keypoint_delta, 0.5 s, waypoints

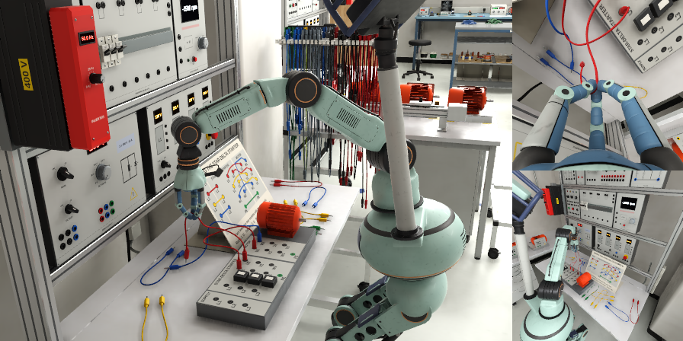R -204 655 1363, 0 100 0, -8 0 -100, 0, tips 0 -8 148, 5 2 147, -6 1 146. Base. Camera 881, -1 36 93, 100 3 0

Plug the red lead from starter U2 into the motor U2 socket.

R495543499496499499504499499t500511494i487493491m512496493 B500500500
